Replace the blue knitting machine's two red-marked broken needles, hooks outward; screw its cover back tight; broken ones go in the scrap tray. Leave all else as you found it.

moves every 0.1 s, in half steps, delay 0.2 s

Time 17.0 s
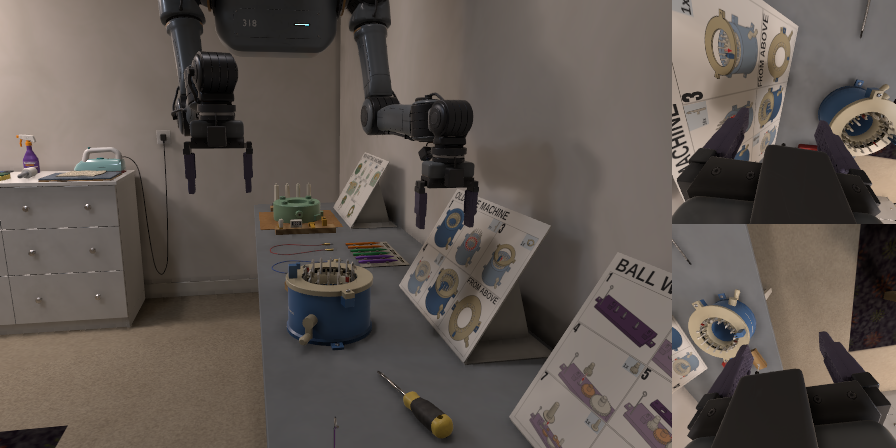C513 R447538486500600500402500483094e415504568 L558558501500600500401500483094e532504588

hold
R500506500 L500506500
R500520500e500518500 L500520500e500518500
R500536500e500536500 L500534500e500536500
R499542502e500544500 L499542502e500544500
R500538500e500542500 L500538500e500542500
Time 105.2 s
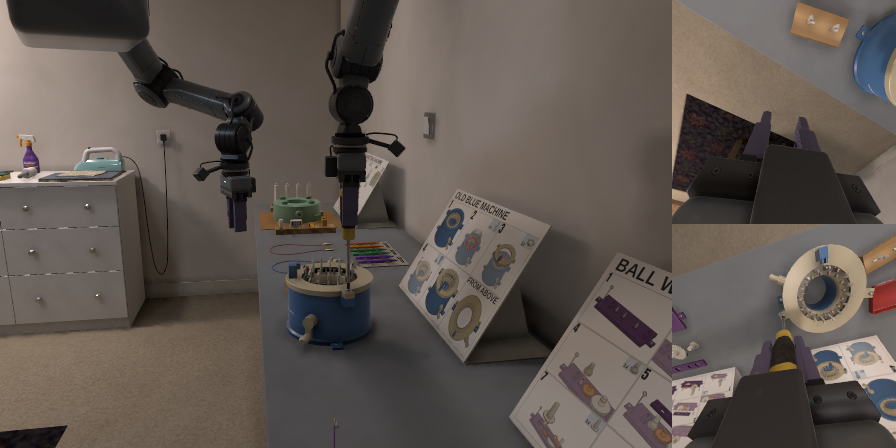C513 R508552483500600500471500596030e523438425 L442571546501600500548499413035e385484589

R501506499500392500500e500506497
R501506499500392500500
R500506497501392499500e500504497
R501506496503392500500
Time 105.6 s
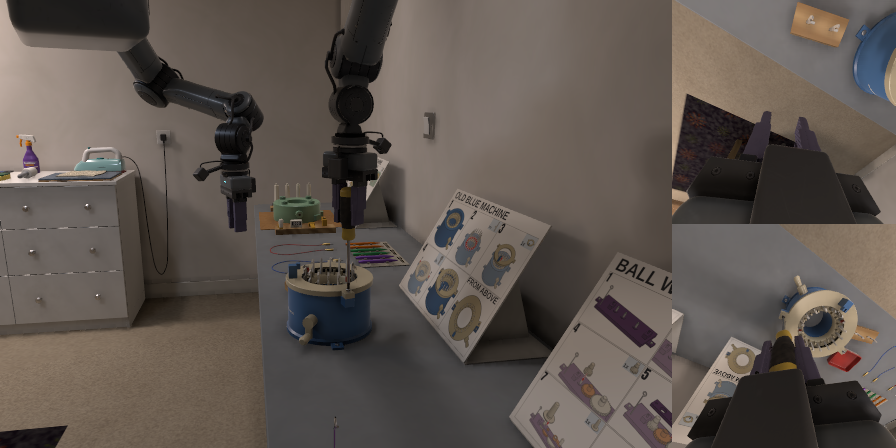C513 R508552483499600499410500544030e523437426 L442571546501600500548499413035e385484589

R501506496503392500500e501502493
R503506500500392500500e500506497
R500506503499392499500e499508504
R501506499501392499500e499502507
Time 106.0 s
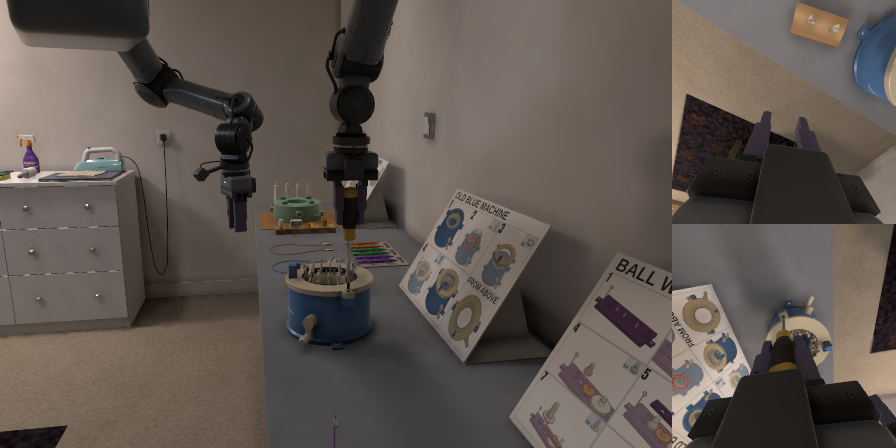C513 R509552482499600500406499465030e523437425 L442571546501600500548499412035e385485589

R503506497503392500500e500502500
R500504500501402499500
R499498501500454497500
R500492500500514500500
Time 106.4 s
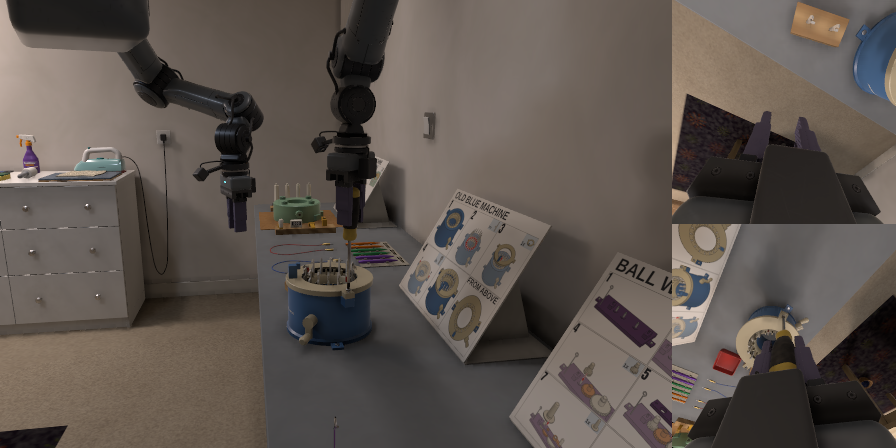C513 R509552482500600500459500409030e523436426 L442571546501600500548499413035e385485589

R500490500500562500500
R500496500500594500500
R497500500500606500500
R501500499500608500500
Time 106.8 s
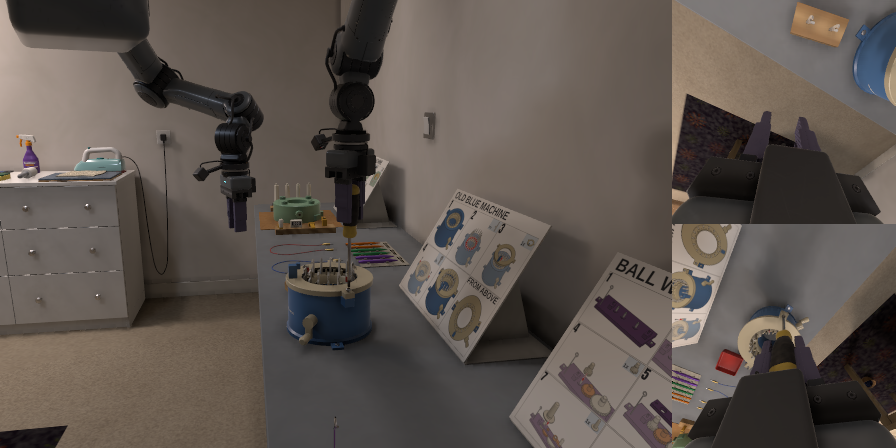C513 R509550482500600500427500432030e523439424 L442571546501600500548499413035e385485589

R500500500500608500500
R499500499500608500500
R497500500500608500500
R500500500500608500500e498514493
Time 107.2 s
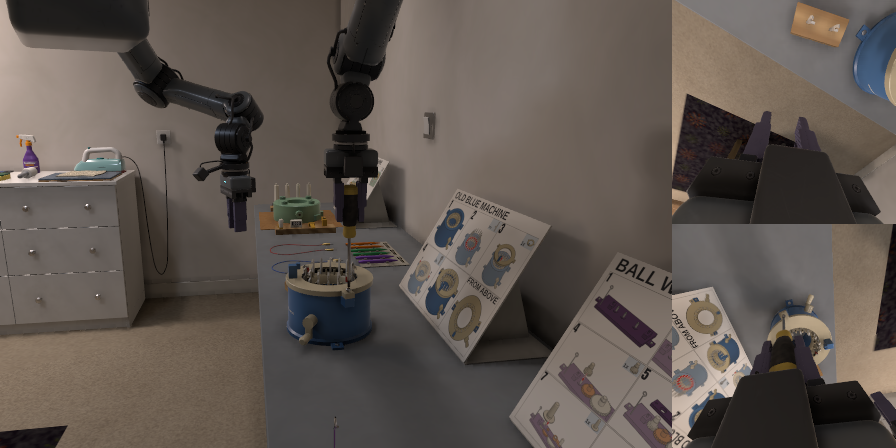C513 R509550482500600500400500509030e523445420 L442571546501600500548500413035e385485589

R497500503499608499500
R497500503499608499500
R499500501500608500500e497518494
R501500501500608500500
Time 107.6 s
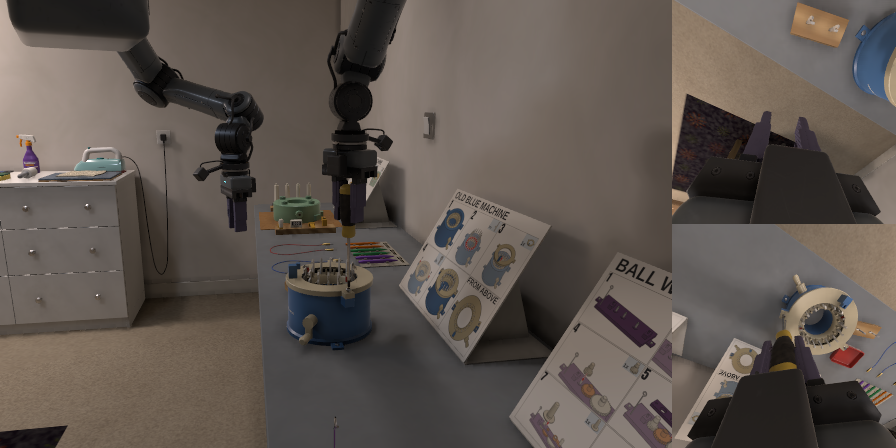C513 R508550483500600500439500580030e522449418 L442571546501600500548500413035e385484589

R501500501500608500500
R499500501500608500500e498514493
R501498501500608500500e501494501
R501498501500608500500
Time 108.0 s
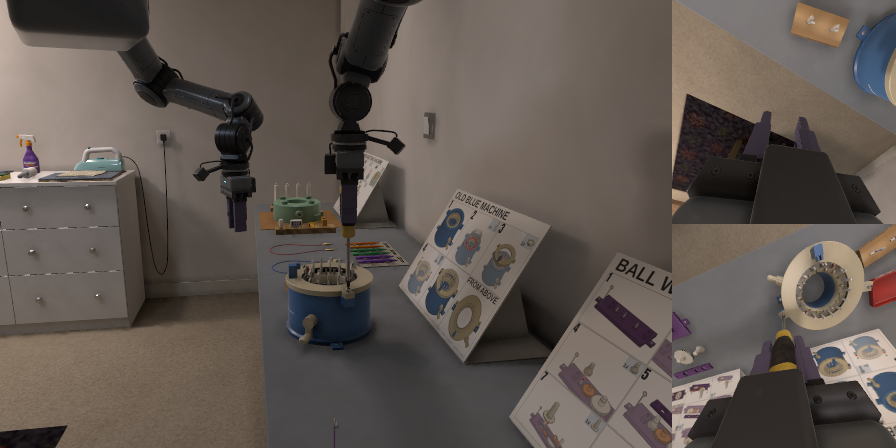C513 R508551483500600500519500598030e522453417 L442571546501600500548500413035e385484589

R500500500500608500500e499504501
R501502501499608501500e500500503
R503498503500608500500e500502500
R501500499500608500500e500498503
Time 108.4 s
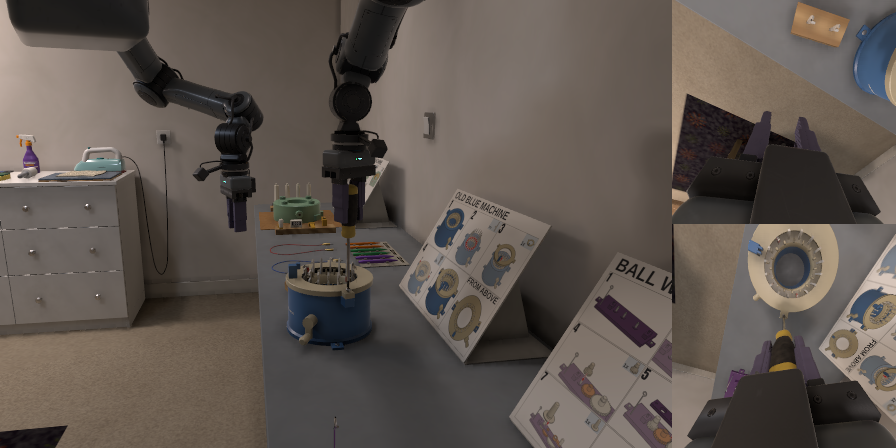C513 R509550483500600500585500552030e522453417 L442571546501600500548499413035e385484589

R499500499500608500500e500498500
R501500501500604500500
R501508499500578500500
R501512499500548500500
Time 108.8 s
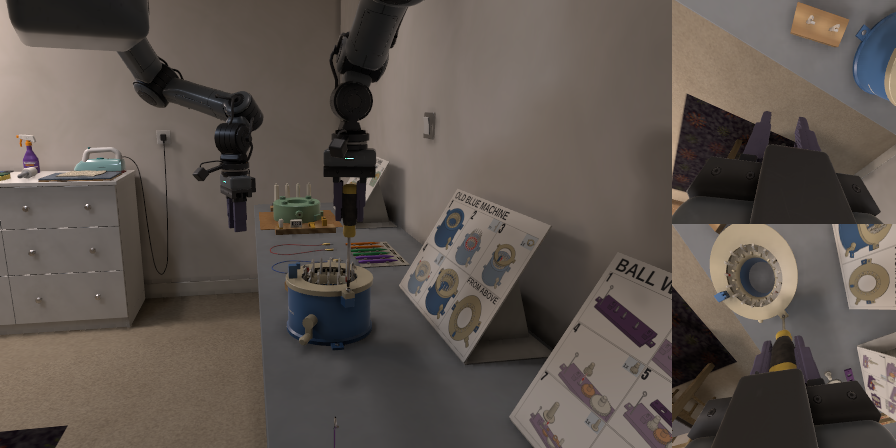C513 R509551483500600500596500473030e521454417 L442571546501600500548499413035e385484589

R501508499500524500500
R500504500
hold
R500504500500500500500
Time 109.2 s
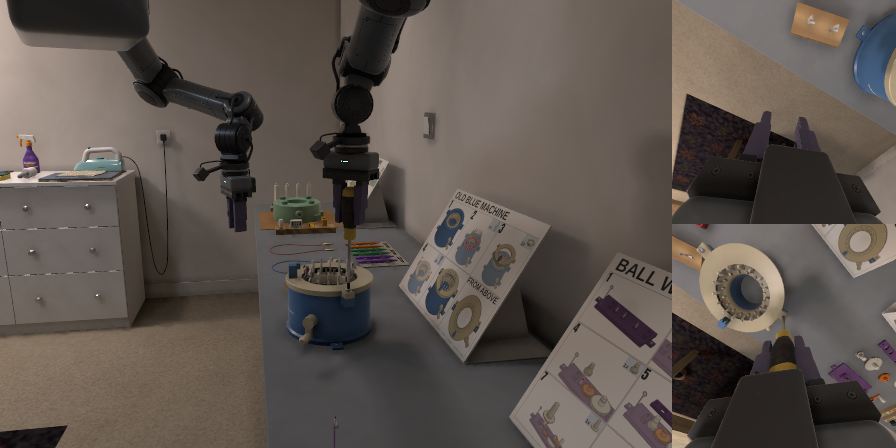C513 R509552483500600500587500451030e521456416 L442571546501600500548499413035e385484589

R500504500500492500500
R499504501500454500500e503488506
R499504501500414500500
R496504499501396499500
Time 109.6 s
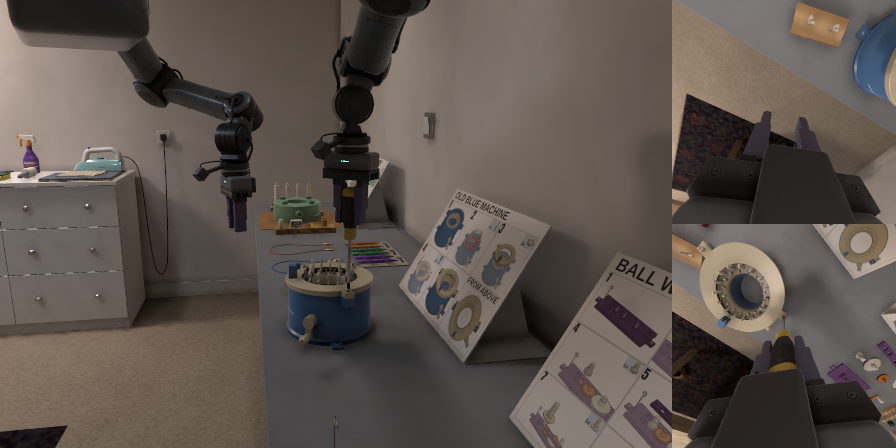C513 R509552483499600500593500464030e521455417 L442571546501600500548499413035e385484589

R496504499501392499500e505478507
R497504500500390500500
R497504500500390500500
R497504500500392500500e503476511
